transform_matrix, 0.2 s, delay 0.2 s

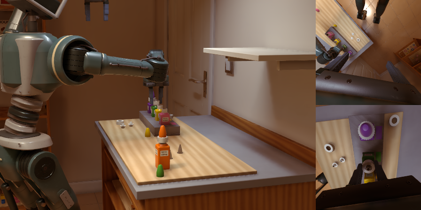R 549 -180 982, 1 1 -100, 89 -46 0, 33. L 412 60 1359, 0 0 -100, 0 100 0, 110. Base. Camera -931 -1433 1320, 75 63 -18, 64 -77 0
right matrix: 0.455 0.890 0.008 0.549 0.890 -0.455 0.011 -0.180 0.014 0.002 -1.000 0.982; gripper: 0.033
left matrix: -1.000 0.000 0.000 0.412 0.000 1.000 -0.001 0.060 0.000 -0.001 -1.000 1.359; gripper: 0.110
base: 0.000 0.000 0.000

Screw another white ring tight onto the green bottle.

right matrix: 0.966 0.258 0.006 0.548 0.258 -0.966 0.000 -0.180 0.006 0.001 -1.000 0.981; gripper: 0.025
